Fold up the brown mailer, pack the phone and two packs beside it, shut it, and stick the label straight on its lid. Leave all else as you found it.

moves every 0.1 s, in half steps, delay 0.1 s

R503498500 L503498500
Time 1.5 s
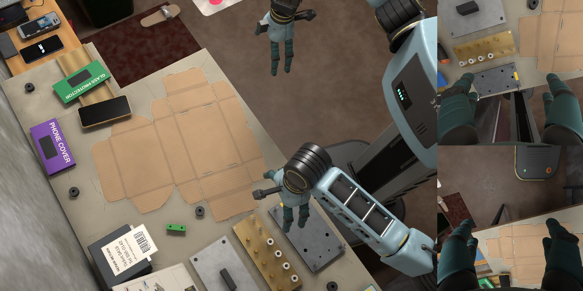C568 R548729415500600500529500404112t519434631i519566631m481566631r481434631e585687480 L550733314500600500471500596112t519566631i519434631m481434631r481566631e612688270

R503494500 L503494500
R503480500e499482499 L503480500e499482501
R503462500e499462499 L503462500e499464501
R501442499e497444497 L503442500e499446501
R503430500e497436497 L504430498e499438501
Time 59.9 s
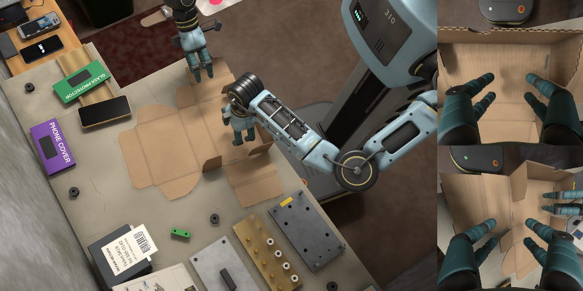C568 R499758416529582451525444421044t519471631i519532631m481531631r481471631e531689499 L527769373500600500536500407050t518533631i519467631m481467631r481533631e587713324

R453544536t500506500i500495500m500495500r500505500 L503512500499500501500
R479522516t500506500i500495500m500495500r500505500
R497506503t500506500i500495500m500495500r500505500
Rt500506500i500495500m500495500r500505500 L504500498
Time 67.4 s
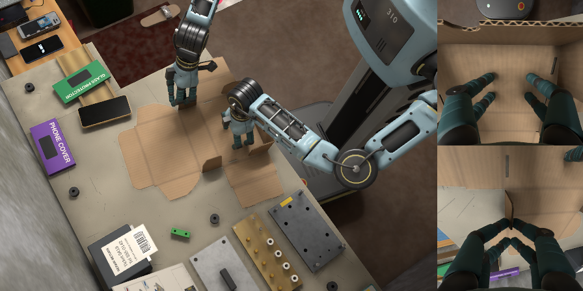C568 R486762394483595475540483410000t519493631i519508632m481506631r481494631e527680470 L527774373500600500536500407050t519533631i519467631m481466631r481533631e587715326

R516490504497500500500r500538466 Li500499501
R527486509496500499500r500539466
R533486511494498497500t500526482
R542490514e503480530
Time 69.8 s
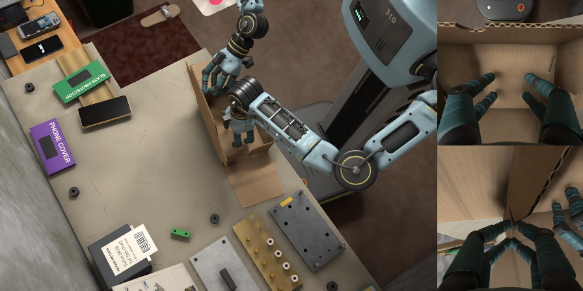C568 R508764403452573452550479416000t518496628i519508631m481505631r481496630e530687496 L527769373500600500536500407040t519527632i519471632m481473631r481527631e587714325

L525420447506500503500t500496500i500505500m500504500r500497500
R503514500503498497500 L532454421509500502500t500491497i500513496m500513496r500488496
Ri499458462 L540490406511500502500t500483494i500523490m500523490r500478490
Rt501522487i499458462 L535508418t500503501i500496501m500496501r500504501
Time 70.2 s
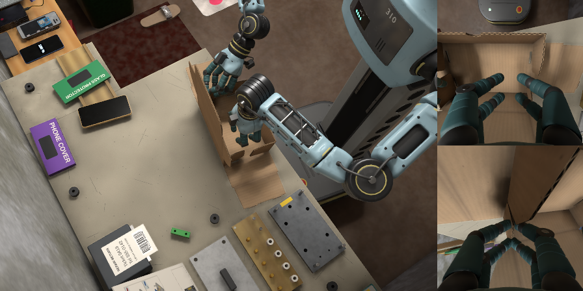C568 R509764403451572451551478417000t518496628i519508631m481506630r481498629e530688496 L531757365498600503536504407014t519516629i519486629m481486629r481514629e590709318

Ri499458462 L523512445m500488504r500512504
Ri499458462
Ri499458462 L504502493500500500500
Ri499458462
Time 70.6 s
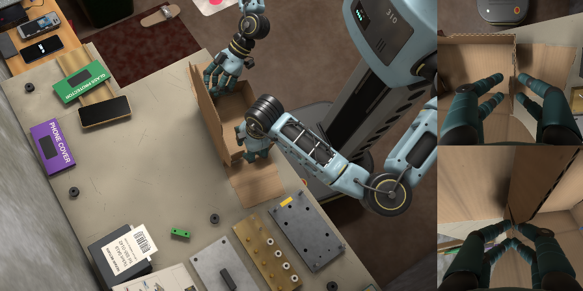C568 R509764403451572451551479417000t518496628i519508631m481506631r481497629e530688496 L534759357497600506536507407024t519521631i519481630m481481631r481519630e599709311

Ri499458462
Ri498458462 L501504499t500502500i500498500m500497500r500502500
Ri498458461 L504514496r500502500
Ri498458461 L507530495i500498500
Ri498458461 L507546495500498500500
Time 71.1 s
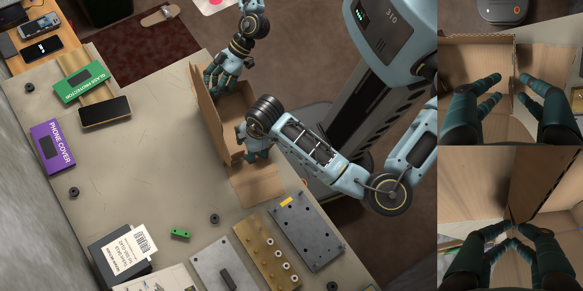C568 R509764403451572451551479417000t518496628i519508631m481506631r481498629e530688496 L535759357497600506536507407028t519522631i519478631m481478631r481522631e599709311

Ri498458461 L504556496t500495500i500504500m500505500r500495500
Rt501521488i498458461 L503552497m500504500r500495500
Ri498458461 L501540499t500495500i500504500m500504500
Ri498458461 Lt500495500i500504500m500504500r500495500
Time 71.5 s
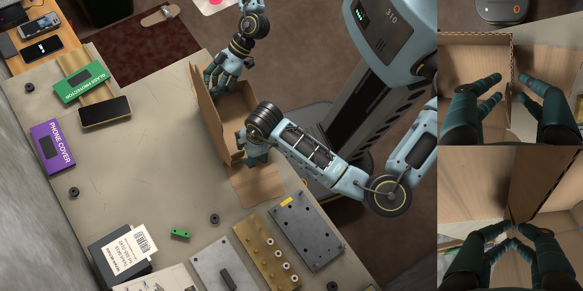C568 R509764403451572451551479417000t518496629i519508631m481506631r481498629e530688496 L535767356497600506536507407023t519519631i519480631m481480631r481519631e601712311

Ri498458461 Lt500495500i500504500m500504500
Ri498458460 L501504499t500495500i500504500m500504500r500496500
Ri498458460 Lt500495500i500504500m500504500r500495500
Ri498458460 Lt500495500i500504500m500504500
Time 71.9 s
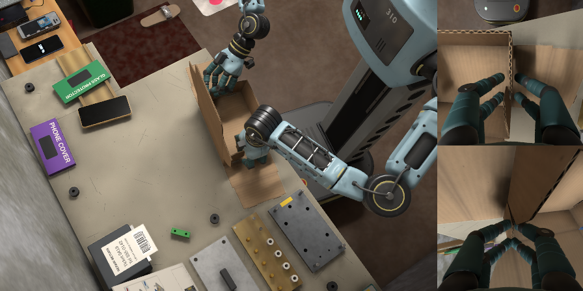C568 R509764403451572451551479417000t518496629i519508631m481506631r481498629e530688496 L535769356497600506537507407013t519513631i519484631m481484631r481515631e601713311

Ri498458460 Lt500495500i500504500m500504500r500495500
Ri498458460 Lt500495500i500504500m500504500r500495500
Ri498458460 Lt500495500i500504500m500504500
Ri498458460 Li500504500m500504500r500495500
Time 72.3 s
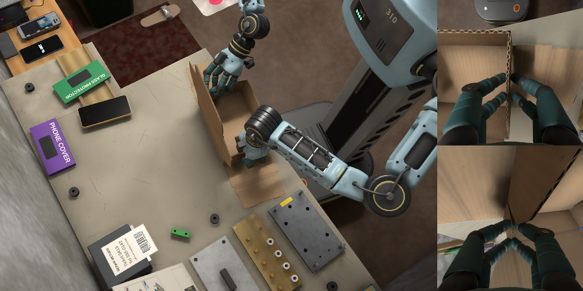C568 R509764403451572451551479417000t518496629i519508631m481506631r481498629e530688496 L535770356497600506537507407003t519507631i519489631m481489631r481509631e601713311

Ri498458459 Lt500500499i500499500m500505500
Ri498458459 L500510500t500496498i500504498m500504498r500496498
Ri498458459 L500518500t500491495i500513494m500511494r500489494
Ri498457459 L500526500t500486493i500521489m500519489r500481489
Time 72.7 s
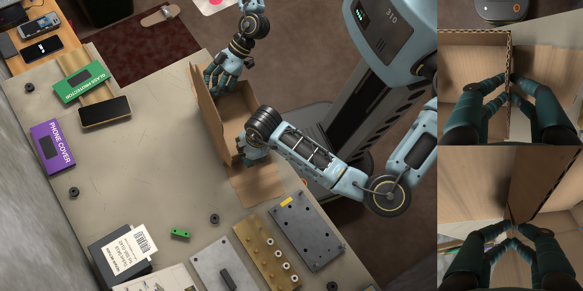C568 R509764403451572451551479417000t518496629i519508631m481506631r481498629e530688496 L535770356497600506537507407000t519505631i519489631m481491631r481507631e601713311

Ri498457459 L501530499t500486493i500523488m500521489r500480488
Rt501521488i498457459 L501530499r500481489
R500510497i498457458 Li500522489
Ri498457458
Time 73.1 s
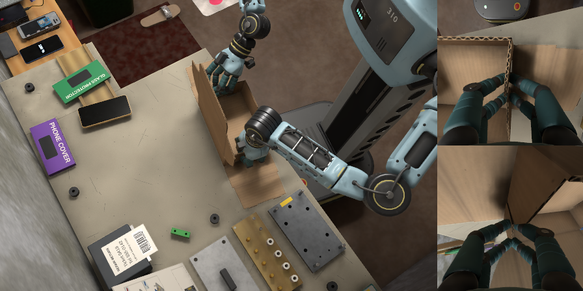C568 R509764403451572451551479417000t518495629i519507631m481507631r481498629e530688496 L535771357496600506536507407000t518503630i519490630m481492630r481505629e601714312

Ri498457458r500536469 Lt501487493
Ri498457458
Ri498457458
R498506496t501511495i498474483m500477486r500521487 Lt501480488i500532479m500530480r500472481
R498502496t500501500i500501500m500501500r500501500 L503522494t501474482i500540469m500538470r500465471
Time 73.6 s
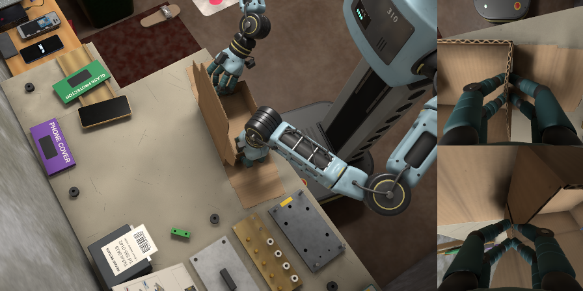C568 R509764403451572451551479417000t518495629i519507631m481507631r481498629e530688496 L535772357496600506536507407000t518503630i519490631m481492630r481504629e601714312

Rt500498500i500502500m500502500r500498500 L503524494i500540468m500539469r500464470
R498500496t500496500i500503500m500504500r500495501 Lt501474482
Rt500489500i500509499m500510500r500485502
Rt500487501i500512499m500512500r500480502
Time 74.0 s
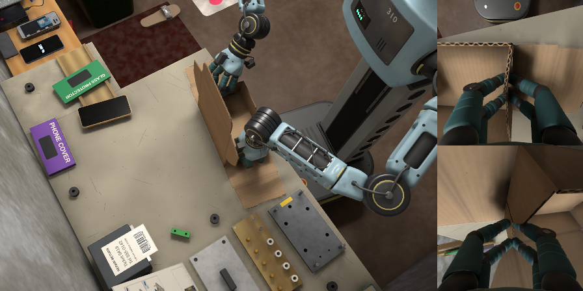C568 R509764403452573452551479417002t519493630i519511632m481509631r481498628e530688496 L535772357496600506536507407000t517502629i519490630m481492630r481504628e601714312

Rt500491501i500508499m500509500
Rm500504500r500493501
hold
hold
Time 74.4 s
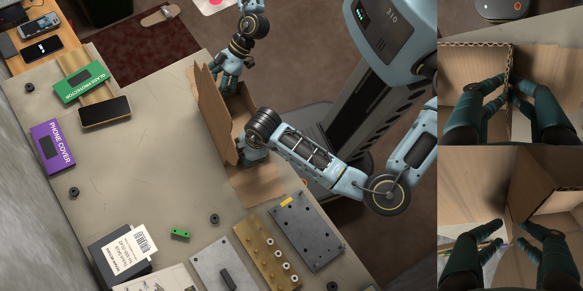C568 R509765403452574452551479417024t519481631i519521631m481520631r481480631e530687496 L535772357496600506536507407000t517502629i519490630m481492630r481504628e601714312

R503480503t500499500i500499500
R509442508
R507426522500498492500e519448542
R502436540502496480500e528446558
R494464557501494469500t500504500i500496500m500495500r500505500e537460569
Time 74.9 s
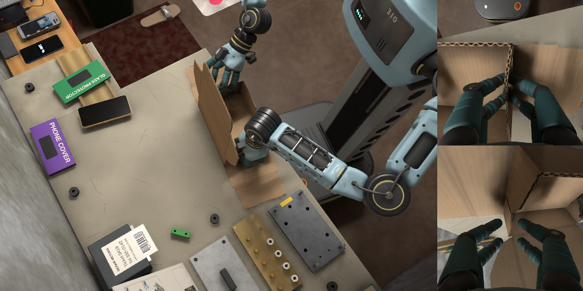C568 R510758404453574452551478417024t519480631i519520631m481520631r481480631e531684499 L535772357496600506536507407000t517502629i519490630m481492630r481504628e601714312

R490484567501492460500e543480575
R488498570499490456500t500504500i500496500r500505500e544498573
R485506570498490455500t500504500i500496500m500495500r500505500e541512562
R482518567499492453500t500504500i500496500m500495500r500505500e532516548
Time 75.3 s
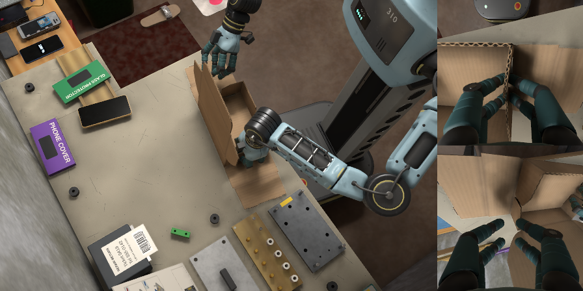C568 R509754414469582451550470418016t519484631i519516631m481516631r481484631e537679510 L535772357496600506536507407000t517502629i519490630m481492630r481504628e601714312

R480528566499494453500t500504500i500496500r500505500
R480540566499496453500t500504500i500496500m500497500
R480548563499496453500t500503499i500495498m500494498r500506498
R480552563499496453500t500512495i500482492m500481491r500519491
